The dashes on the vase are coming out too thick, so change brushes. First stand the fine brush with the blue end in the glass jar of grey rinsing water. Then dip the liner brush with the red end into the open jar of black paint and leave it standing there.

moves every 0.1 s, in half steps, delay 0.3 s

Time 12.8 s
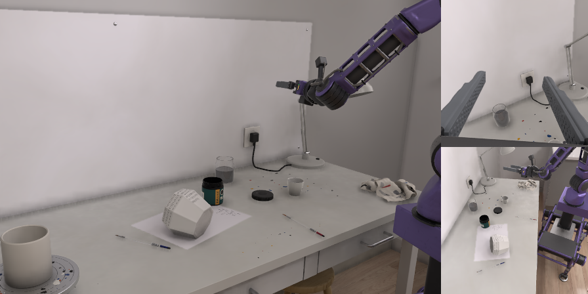C515 R555545598475507596594526523080e632482511

hold
R496504496499500499500
R487508487497498497500
R472516475493494496500
R454524458489490492500
R439534442484488487500
R429540435483486486500
R425544431482482485500
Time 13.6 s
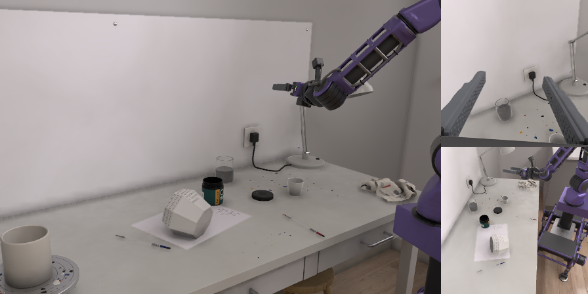C515 R551547594472512595594524525080e631482511

R423544430482482485500
R423544430482480485500
R423546430482480485460
R426544430480480486460
R423546430482480485460
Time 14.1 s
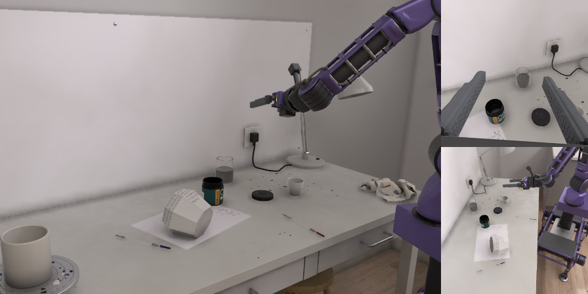C515 R529560574461533586592515537080e622483511

R425546431482478485468
R425546431483478486500
R426546430484478487500
R425548428486476486500
R426548433486476486500
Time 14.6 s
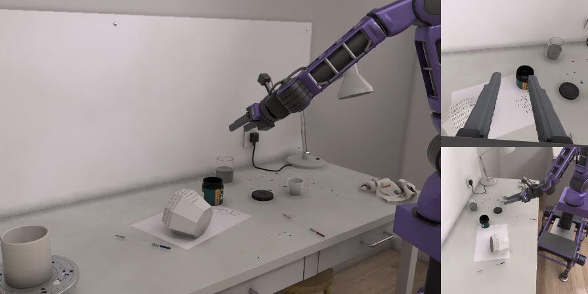C515 R511571557453551572586510550034e613485511

R426548433487476487500e446528515
R426548433490474490500e444530515
R425548434493472490500
R427554437496474493500
R430564442500476494500
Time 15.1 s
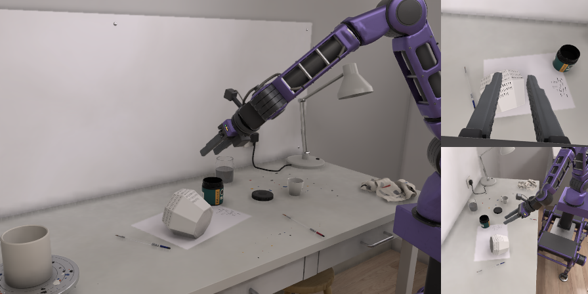C515 R491584538447565554575507566034e599492513

R437572455500474494500
R443580469499470490500
R449588483497472489500
R452596489499476493500
R458598495500482494500e445568513
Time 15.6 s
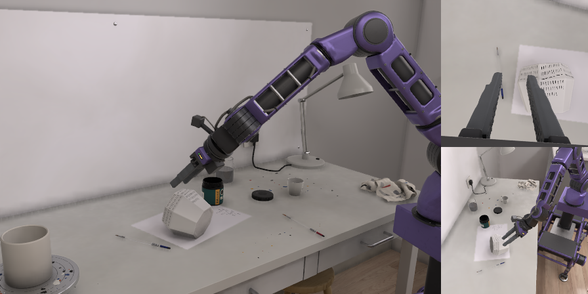C515 R471603523440572537555503584034e579506515

R463598500501488496500e448570510
R468588504501492499500e455566503
R475572506e465556499
R483552506
R489532506500498503500
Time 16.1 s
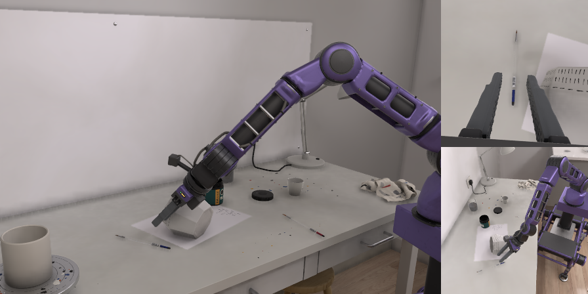C515 R461627521440575528542500591034e567520517

R494516503
R499506501500500500500
hold
hold
R500500500500500500490
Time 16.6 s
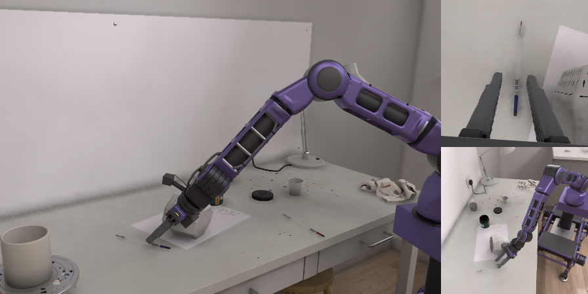C515 R458637522439574527541500591034e561530517

R501502501
R501506501
R503508503
R503510503
R503510503
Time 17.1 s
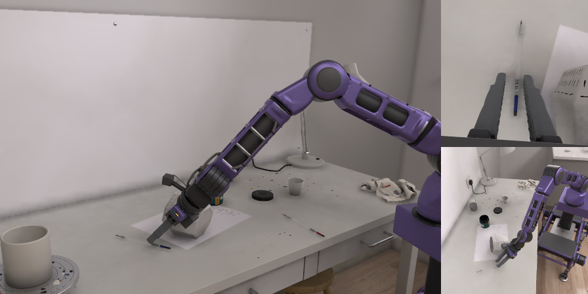C515 R458638523439574527541500591024e561531517

R503510503
R503508503
R501508501
R501510501
R500510500
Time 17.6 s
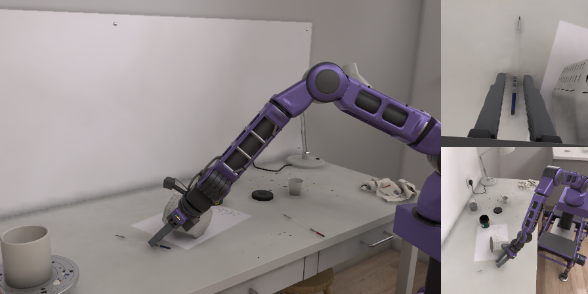C515 R459640523439574527541500591024e560532517

R500510500
R500500500
hold
hold
hold
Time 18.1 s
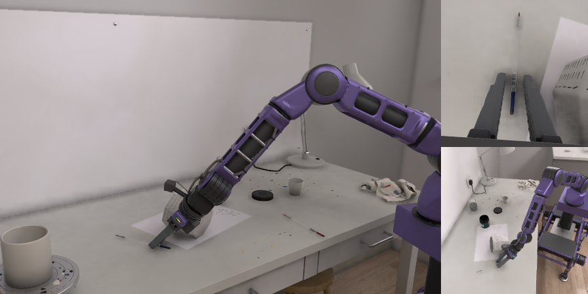C515 R459642524439574527541500591024e560533517

hold
hold
R500500500500500500482
hold
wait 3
R500490500
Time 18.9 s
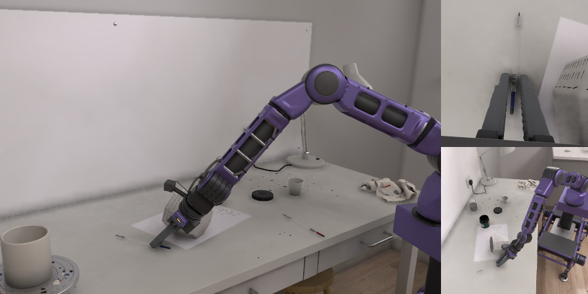C515 R459642524439574527541500591007e560532517

R500476500
R500462500
R500456500
R500466500
R500484500
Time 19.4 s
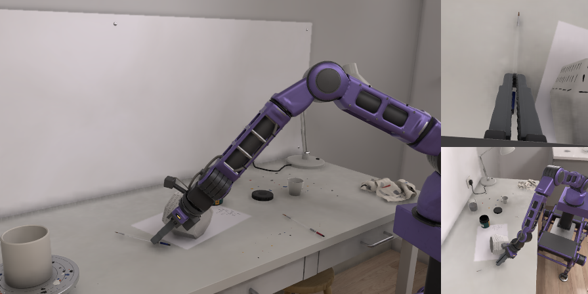C515 R459638524439574527541500591005e560531517

hold
hold
R500490500
R500474503
R503450506
R504430510497502500500
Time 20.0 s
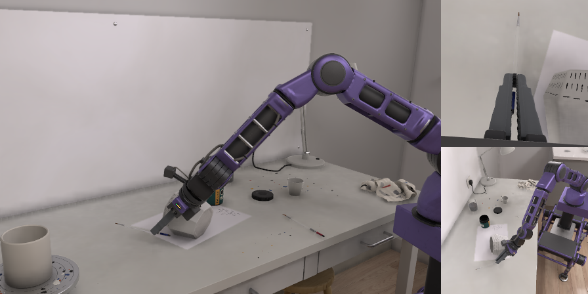C515 R459633523439574527541500591005e563527517

R509414520492508503500
R513408535487514507500
R519416544482518510500
R520434551479522510500e543462536
R522448555476524510500
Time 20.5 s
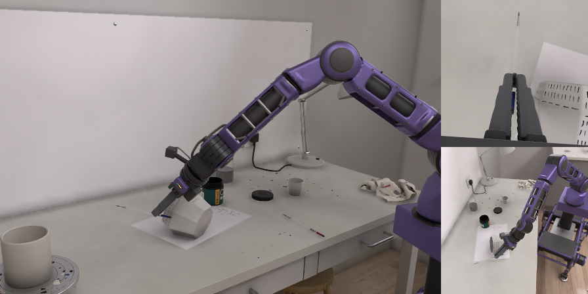C515 R460618526439575527543503590005e569518520

R524458558475526511500
R524464561475526511500
R526472565476524510500
R529476571476524510500
R530478572475524511500
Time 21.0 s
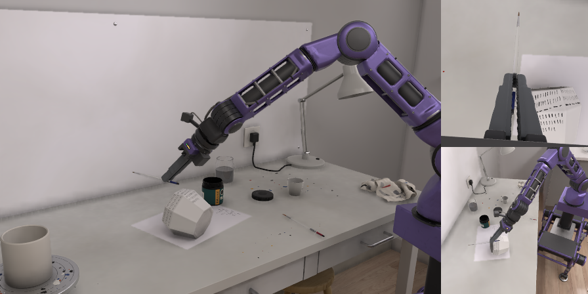C515 R465600540437574525559525577005e580507528

R530482575473524510500
R533486578475524509500
R534488579476524510500
R534490579476524510500
R533492580475524509500
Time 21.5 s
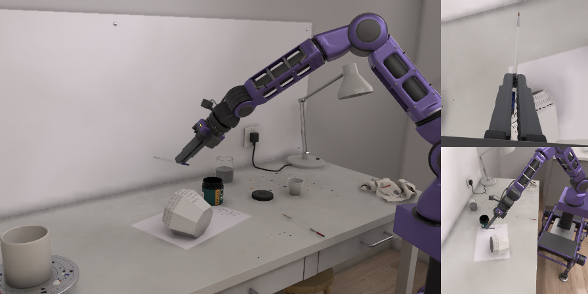C515 R473594561435573522572549550005e592503540

R534494582475524509500
R534494582475524509500
R534494582475524509500
R536494580475524509500
R536494578475524509500
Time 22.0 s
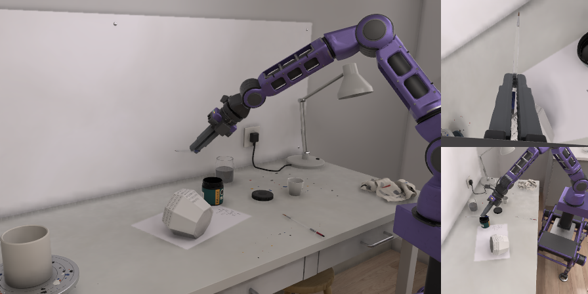C515 R483591582434572520575563520005e603505555

R533496578475524509500
R532496576475524509500
R534498573475522509500
R533496572475524509500
R530496569472524509500
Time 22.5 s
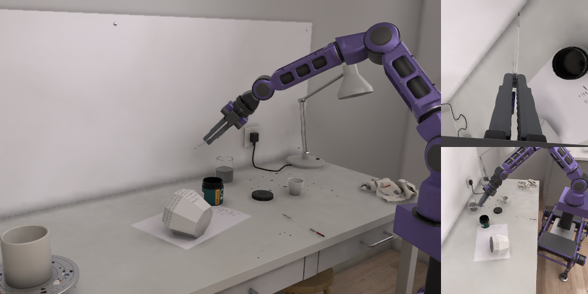C515 R491590602433572518571569490005e611510566

R527496563473524507500
R529496562473524507500
R526496556473524507500
R526496554473524507500
R523498548473524507500
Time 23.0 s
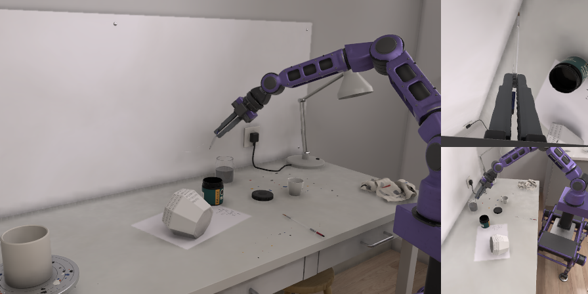C515 R499589621431571515560568458005e620517576

R520498542473522507500
R517500539475522506500
R514498534479518504500
R511502525483516503500
R509504520487512501500
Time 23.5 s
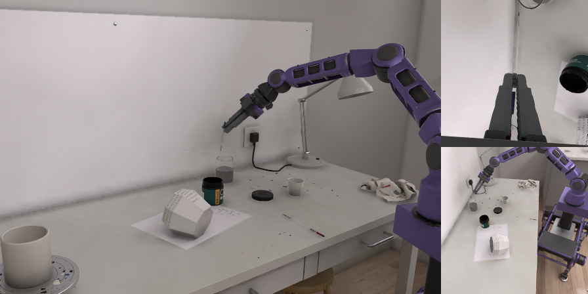C515 R505588634430570512544557430005e624523582

R504506513493506501500
hold
hold
R500500500500500500500
hold
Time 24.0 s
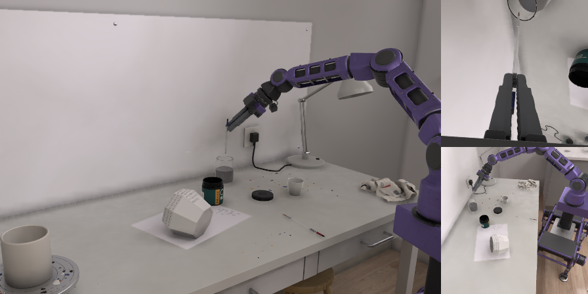C515 R508588641429570511533546418005e624527584

hold
R501508501
R500520503
R499536510
R499548513
R500558517
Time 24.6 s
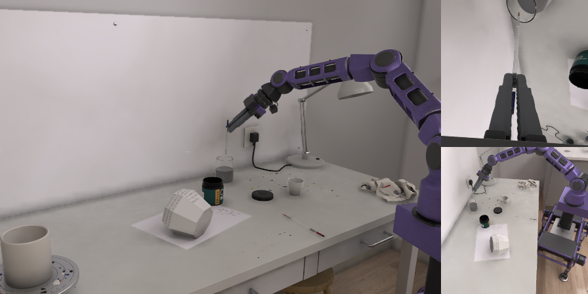C515 R508590642429570511533546418005e624528584

R500558520
R499556521
R499552518
R499542516
R500532511
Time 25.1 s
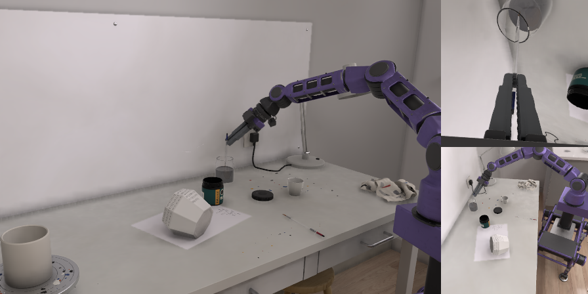C515 R508604646429570511533546418005e622535588

R500520508
R500514506500500500529
hold
hold
hold
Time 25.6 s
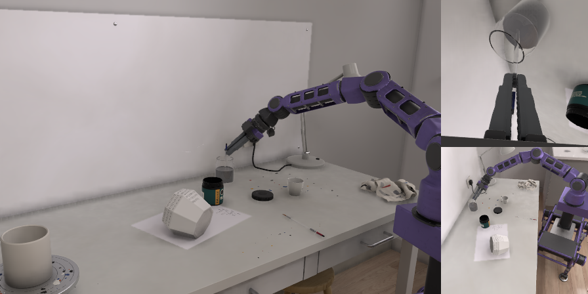C515 R508613649429570511533546418006e620543590

hold
hold
R510496496
R520492489501500499500
R534490474507496496500
R541498459515490490500
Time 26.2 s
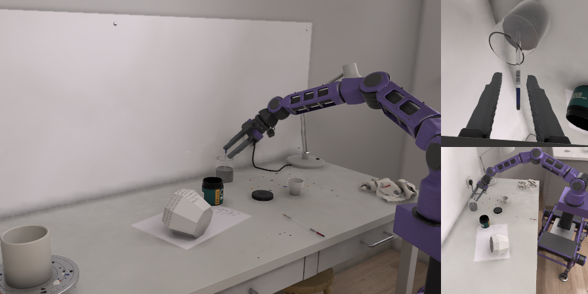C515 R508613649429570511533546418034e620544591

R544502453523486486500
R538508450525484483500
R536510449527482481500
R538512447527480481500
R539514443525480480500
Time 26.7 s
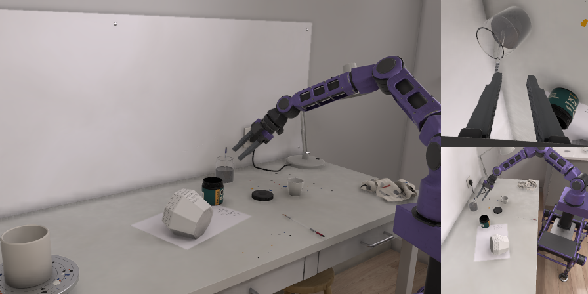C515 R518612640434573515542554427034e628532587

R538516439524480479500
R538518433522478477500
R542518432520478477500
R542518429520478477500
R542518426518478476500
